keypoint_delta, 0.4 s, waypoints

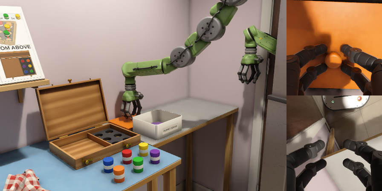R 577 272 1405, 0 100 0, -94 0 -33, 29, tips 18 -22 147, 18 22 146, -18 23 146, -18 -22 146. L -75 439 1340, 0 100 1, -72 1 -69, 21, tips 18 18 147, 18 -19 147, -18 -19 147, -18 19 147. Base. Camera 473, -1 24 97, 100 3 0

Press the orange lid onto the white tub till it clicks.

R500500500t500500500i500500500m500500500r500500500 L500500500511500511489500489t500492500i500508500m500508500r500492500 B500500500
